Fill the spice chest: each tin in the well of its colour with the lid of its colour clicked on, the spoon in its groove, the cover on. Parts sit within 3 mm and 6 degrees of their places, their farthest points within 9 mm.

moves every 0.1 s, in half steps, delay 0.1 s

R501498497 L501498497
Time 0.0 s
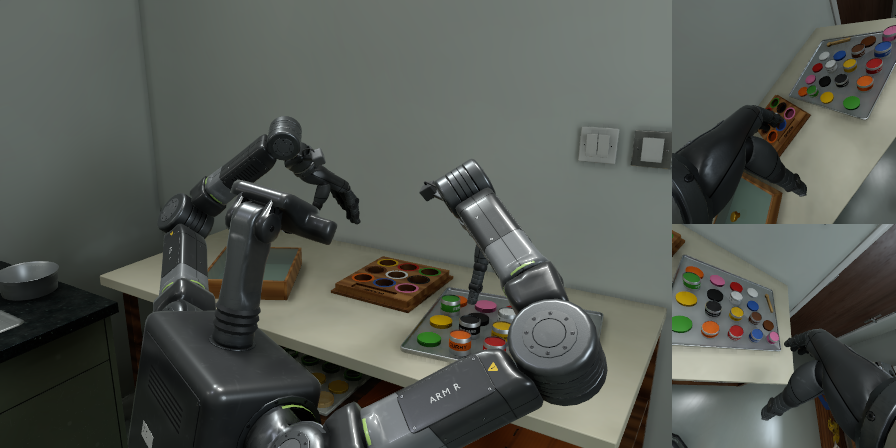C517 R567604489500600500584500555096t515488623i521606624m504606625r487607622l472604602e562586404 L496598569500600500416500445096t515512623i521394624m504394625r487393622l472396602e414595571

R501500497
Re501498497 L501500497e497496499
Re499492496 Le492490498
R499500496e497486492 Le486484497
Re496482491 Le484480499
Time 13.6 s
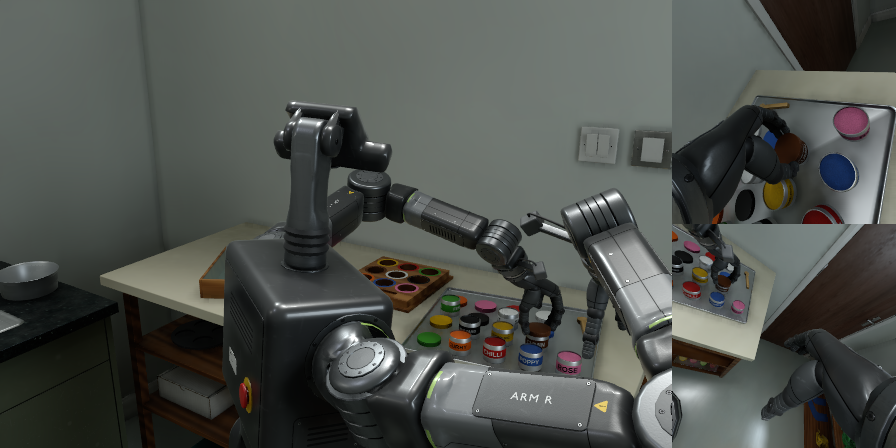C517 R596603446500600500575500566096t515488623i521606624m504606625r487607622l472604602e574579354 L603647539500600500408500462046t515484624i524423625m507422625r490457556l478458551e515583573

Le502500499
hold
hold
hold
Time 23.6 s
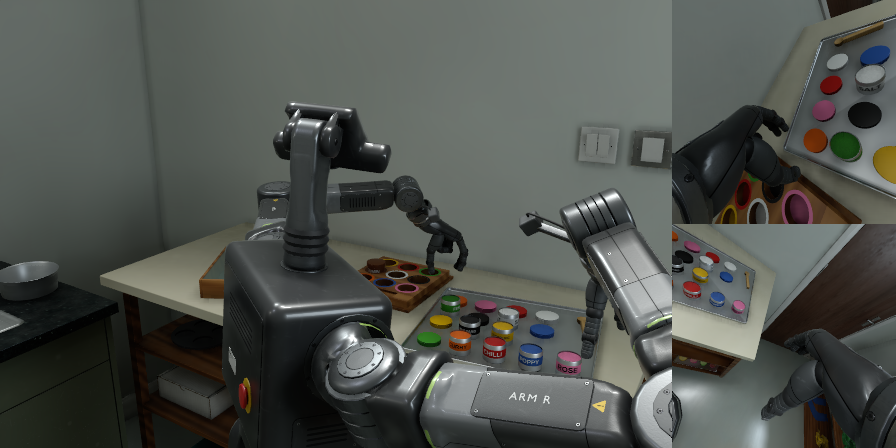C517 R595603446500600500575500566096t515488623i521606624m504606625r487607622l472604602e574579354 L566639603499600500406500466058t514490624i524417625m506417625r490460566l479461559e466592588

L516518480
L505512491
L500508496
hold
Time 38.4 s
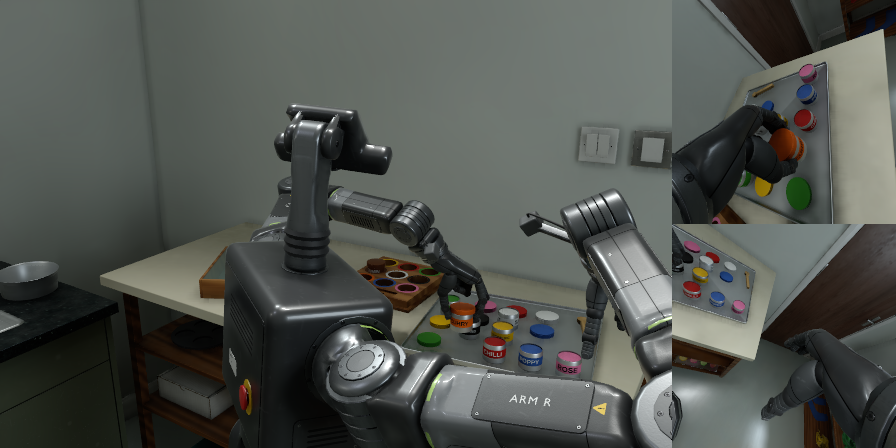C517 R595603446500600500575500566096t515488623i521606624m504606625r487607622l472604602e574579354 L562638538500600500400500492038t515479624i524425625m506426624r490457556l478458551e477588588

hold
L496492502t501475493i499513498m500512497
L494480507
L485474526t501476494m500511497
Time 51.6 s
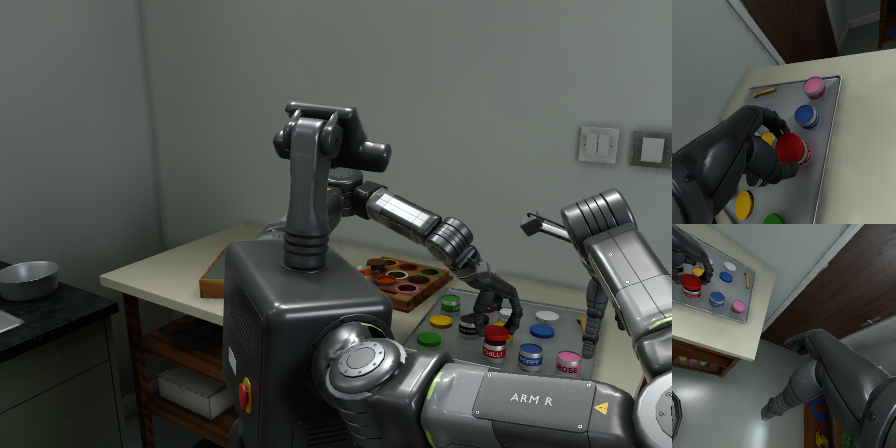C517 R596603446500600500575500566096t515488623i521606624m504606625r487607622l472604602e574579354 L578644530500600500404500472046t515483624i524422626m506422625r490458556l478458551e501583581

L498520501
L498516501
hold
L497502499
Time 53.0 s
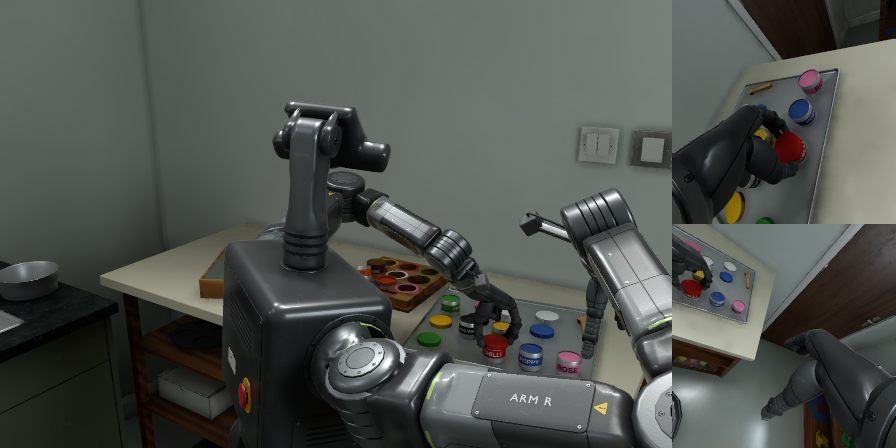C517 R595603446500600500575500566096t515488623i521606624m504606625r487607622l472604602e574579354 L578649530501600500404500472044t515482624i523423625m506424624r490457556l478458551e501586581

L497522499e507506497
L496526502e506506498
hold
L496516500
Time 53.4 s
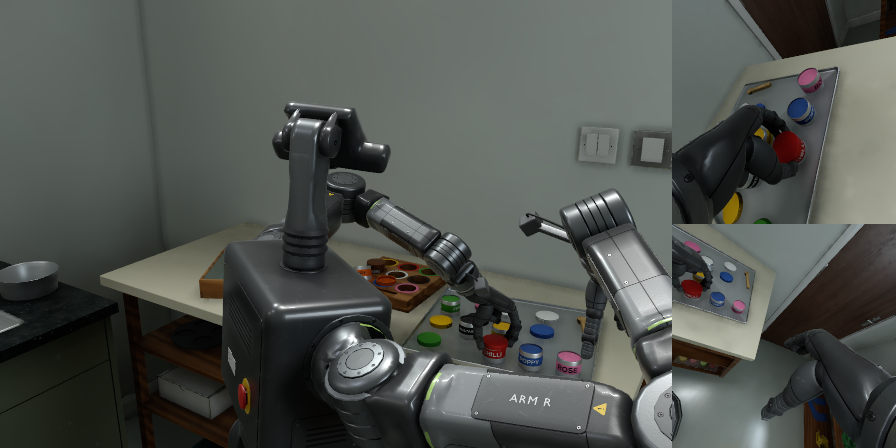C517 R595603446500600500575500566096t515488623i521606624m504606625r487607622l472604602e574579354 L578651530501600500404501472042t514481624i523424625m505425624r490457556l478458551e502586581

L499496498t503472493i499514498m500515497
L499480498
L500460500
L500446500
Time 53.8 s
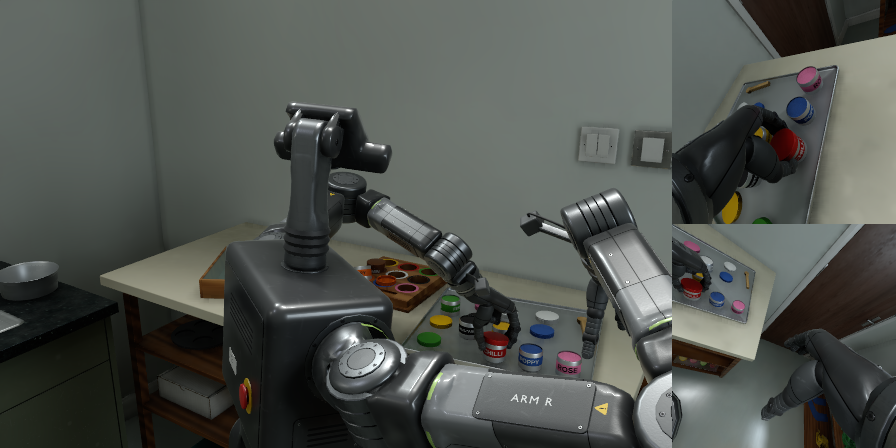C517 R596603446500600500575500566096t515488623i521606624m504606625r487607622l472604602e574579354 L578650530500600500404500472038t515479624i524425625m505427625r490457556l478458551e502586581

L498444501
L497452499
L498466501e494478496
L497478499t502472492i498515497
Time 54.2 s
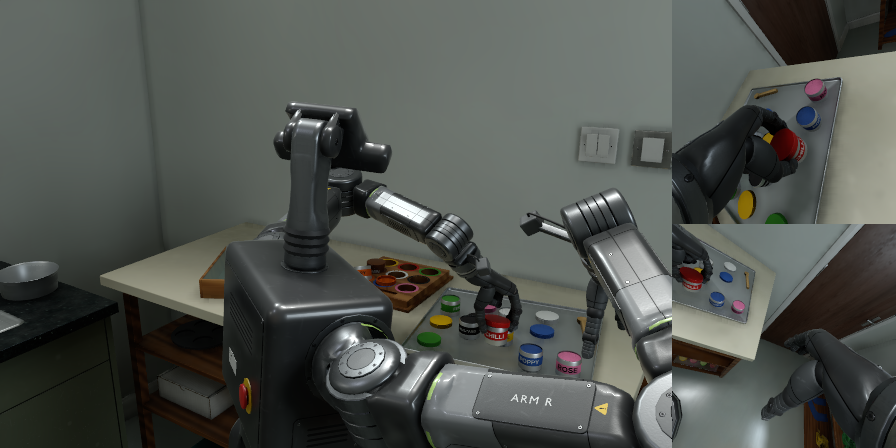C517 R595603446500600500575500566096t515488623i521606624m504606625r487607622l472604602e574579354 L578640530500600500404500472038t515479624i524425625m505427625r490457556l478458551e500582581

L499486498
L497490499
hold
L498496501
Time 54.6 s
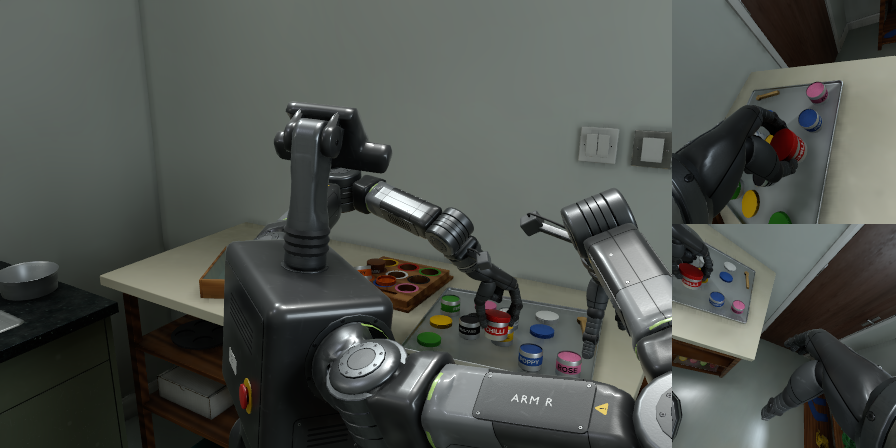C517 R596603446500600500575500566096t515488623i521606624m504606625r487607622l472604602e574579354 L578638530500600500404500472038t515479624i523425625m505427625r490457556l478458551e500580580

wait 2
L498486505t501473492i499514497m501513496
L494476516t501474493m501512496
L486476545500498500500
L477486575t502475493i498513497
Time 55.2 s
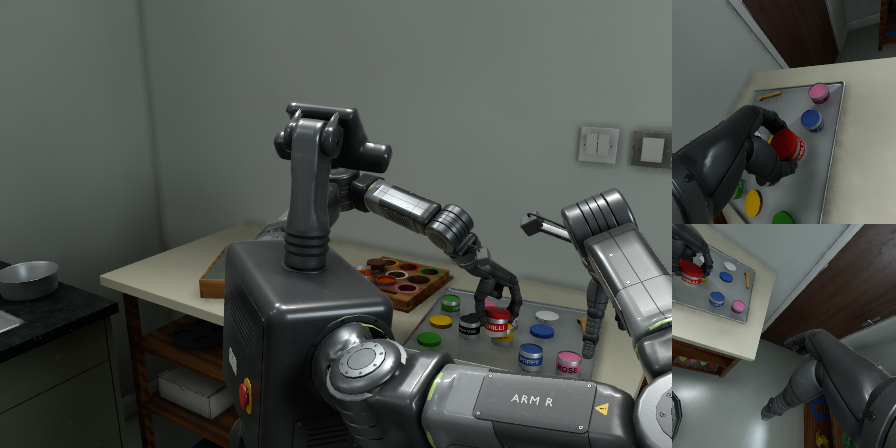C517 R596603446500600500575500566096t515488623i521606624m504606625r487607622l472604602e574579354 L578636531500600500404500472038t514479624i524425625m506427625r490457556l478458551e498579581

L470494599500498500500
L466496610500496500500e409524525
L468498614e412520518
L467498612
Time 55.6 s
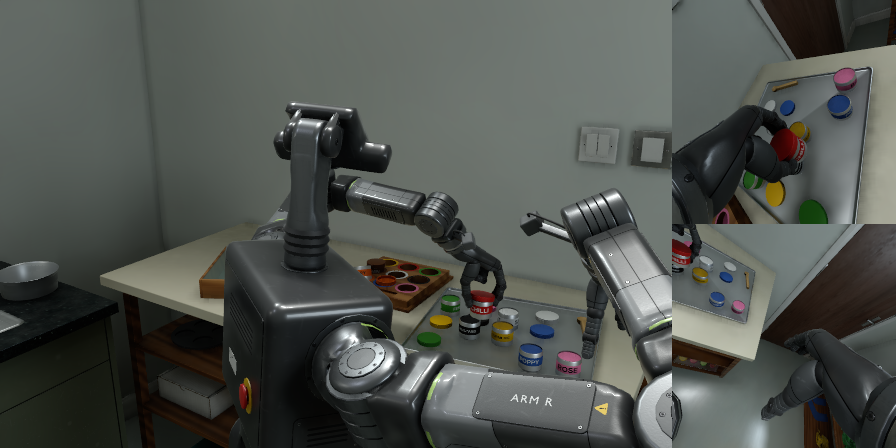C517 R596603446500600500575500566096t515488623i521606624m504606625r487607622l472604602e574579354 L573634549500600500405500470038t514479624i524426625m507427625r490457556l478458551e483583586

L469498611502498499500t502476493m500512496
L468496614502496499500
L468498614t502476494
L468498614500496500500i499512498
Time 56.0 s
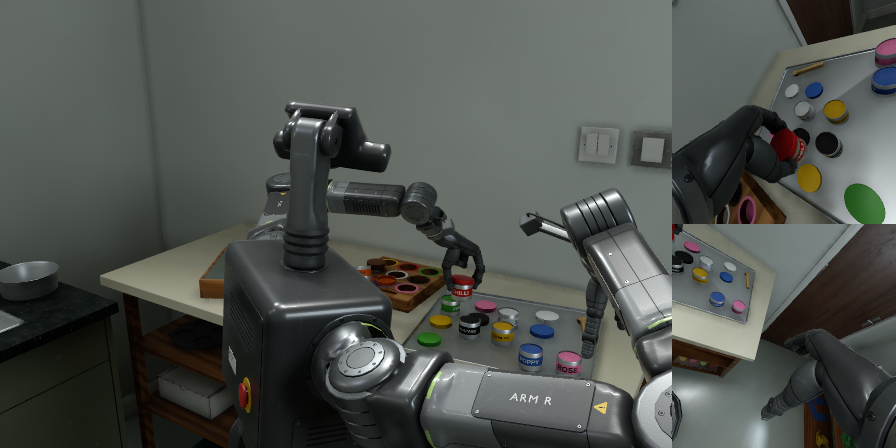C517 R595603446500600500575500566096t515488623i521606624m504606625r487607622l472604602e574579354 L567634571500600500405500468038t514479624i524426625m507427625r490457556l478458551e468588588

L469498613
L468498614500496500500
L467498612
L469496611502496499500e482504499
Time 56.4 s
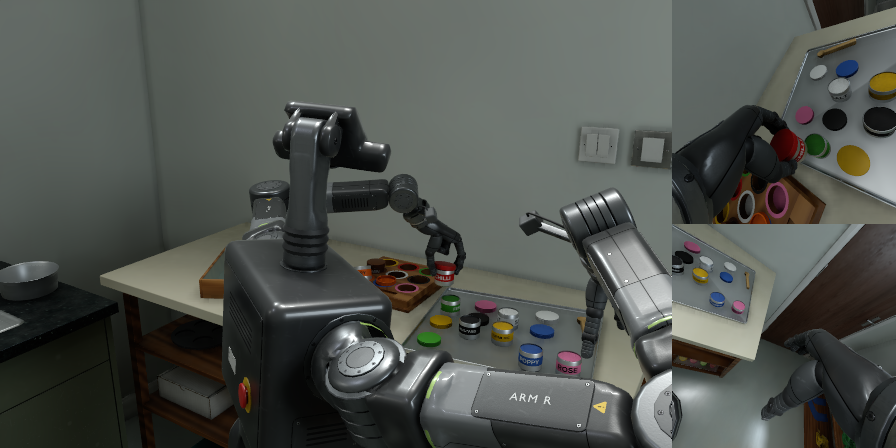C517 R595603446500600500575500566096t515488623i521606624m504606625r487607622l472604602e574579354 L561635594500600500406500466038t514480624i524426625m507427625r490457556l478458551e459592587

L469496611e491500499
L469496613e499498503
L468498614500496500500e508500503
L469498611t503475493e517498504
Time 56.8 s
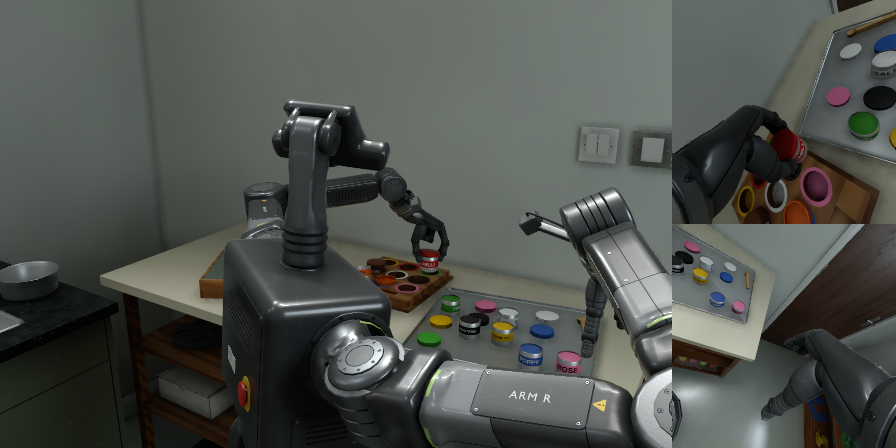C517 R595603446500600500575500566096t515488623i521606624m504606625r487607622l472604602e574579354 L554635616500600500407500464038t514480624i524426625m507427625r490457556l478458551e457592587

L470498608502496499500e526496504
L472502603e532494504
L476510582e532496504
L483518557502498499500
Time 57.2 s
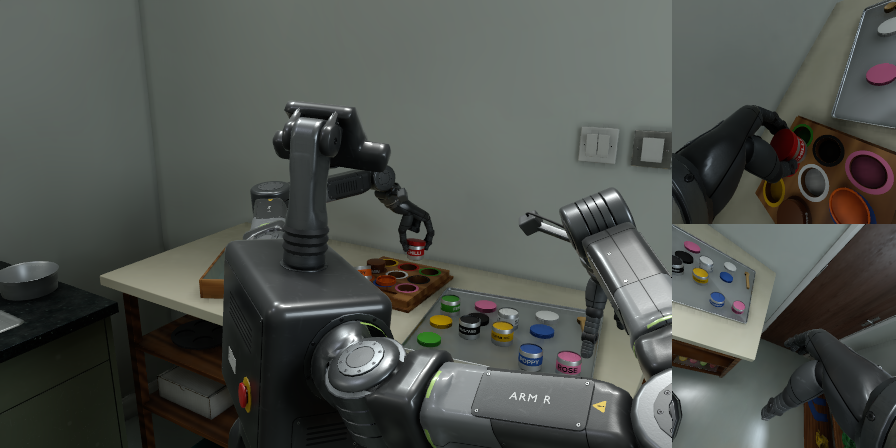C517 R595603446500600500575500566096t515488623i521606624m504606625r487607622l472604602e574579354 L548635638500600500407500462038t514479624i524426625m507427625r490457556l478458551e462592588

L490520533
L495518515
L497510503t504476494
L499506498
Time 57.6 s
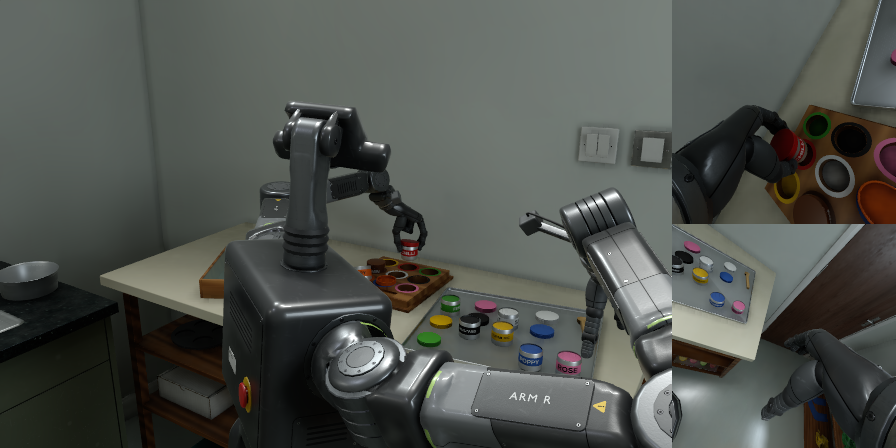C517 R595603446500600500575500566096t515488623i521606624m504606625r487607622l472604602e574579354 L546639647500600500408500462038t514479624i524426625m507427625r490457556l478458551e465592588

hold
L499498498
hold
hold
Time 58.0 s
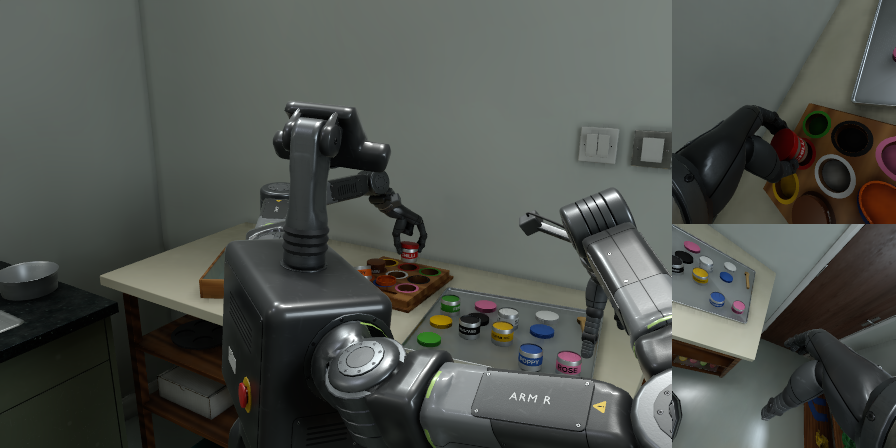C517 R595603446500600500575500566096t515488623i521606624m504606625r487607622l472604602e574579354 L546641647500600500408501461038t516480624i524426625m507427625r490457556l478458551e465592588

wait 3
L500496496
Lt501476494m499511497
hold
hold
L497504497
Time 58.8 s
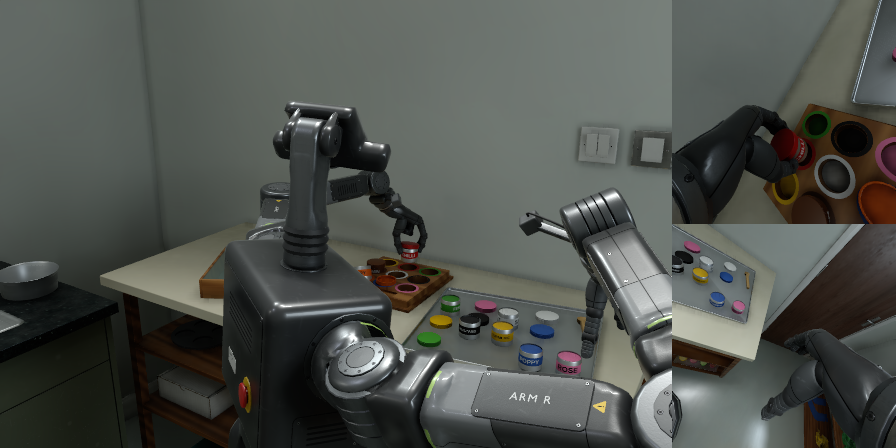C517 R595603446500600500575500566096t515488623i521606624m504606625r487607622l472604602e574579354 L546641647500600500408501461038t515479624i524426625m506427625r490457556l478458551e465592588

L496512495
L496518495
L497518497
L497518497
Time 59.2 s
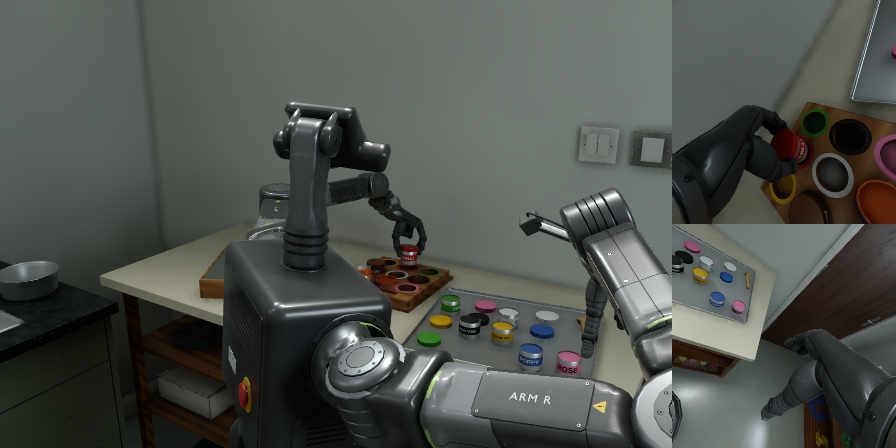C517 R595603446500600500575500566096t515488623i521606624m504606625r487607622l472604602e574579354 L546643647500600500408501461038t515479624i524426625m506427625r490457556l478458551e465593588

L499518498
L501516497
L501516497
L498514494499500503500
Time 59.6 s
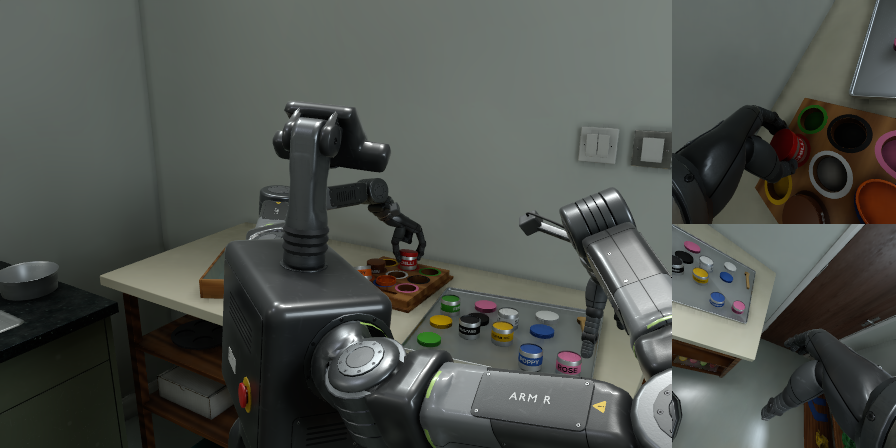C517 R595603446500600500575500566096t515488623i521606624m504606625r487607622l472604602e574579354 L546647647501600501408501461038t514479624i524426625m506426625r490457556l478458551e465594588

L498510494
hold
hold
hold
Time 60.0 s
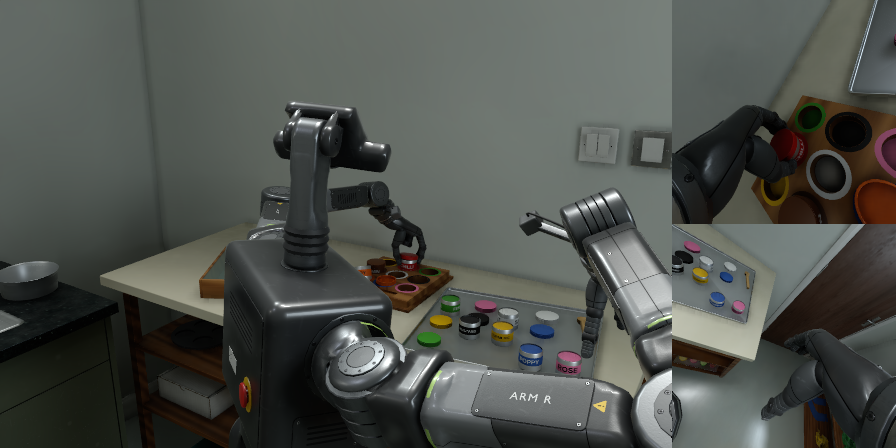C517 R595603446500600500575500566096t515488623i521606624m504606625r487607622l472604602e574579354 L546649647500600500408500461038t514479624i524425626m506426625r490457556l478458551e465595588

L498502496
L498508496t503482496i498510498m500509497
Lt501494499i499503499m500503499
Lt500501500i500499500m500499500
